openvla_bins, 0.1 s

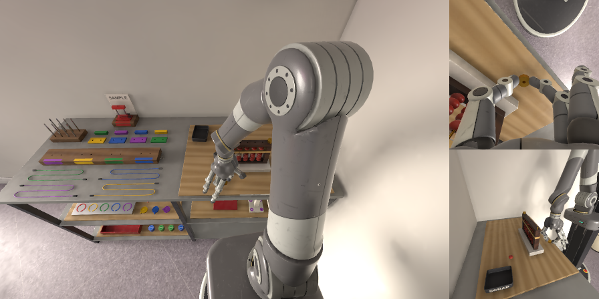R 3 147 816, 0 66 75, -71 53 -46, 19, tips 0 -22 176, 30 105 172, 0 20 177, -30 98 176. Base. Camera 774, 0 -65 -76

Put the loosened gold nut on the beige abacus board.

128 131 131 128 128 128 6 128 128 128 128 128 128 128 128 128 128 128 128 128 128 128
